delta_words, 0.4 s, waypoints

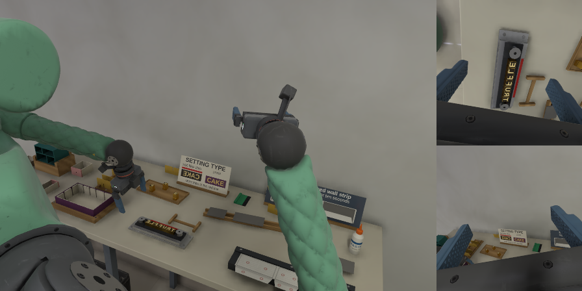R 114 266 746, -6 7 100, 100 5 5, 110. L -280 701 996, 10 98 18, 46 -21 86, 110. Camera 859, 2 43 90, 100 -4 0

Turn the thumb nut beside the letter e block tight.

R away 1 L left 6 up 27 near 12 tipaway 4 tipright 2
